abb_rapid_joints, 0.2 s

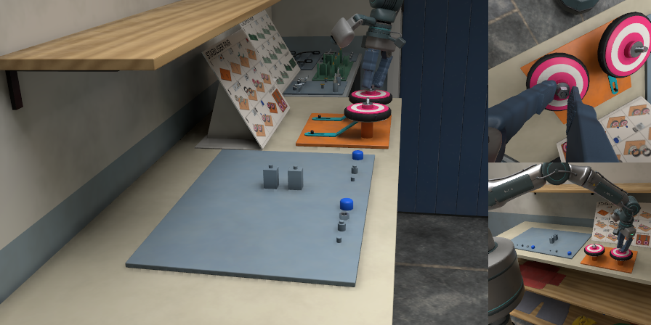R joints 76 67 59 17 58 -22, 257 -676 122, 23 10 -97, 87 43 25, 24. Torso joints 320. Base. Camera 818 1022 536, -10 -93 -34, -99 13 -5
MoveAbsJ [76.3,66.7,58.6,16.7,57.9,-21.8], vmax, fine, tool0;
g_MoveTo 24.2;
Set_torso [319.8];
Set_base [0.0,0.0,0.0];

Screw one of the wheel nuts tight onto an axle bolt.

MoveAbsJ [75.4,71.8,47.7,11.8,70.3,-48.6], vmax, fine, tool0;
Set_base [0.1,0.2,0.0];
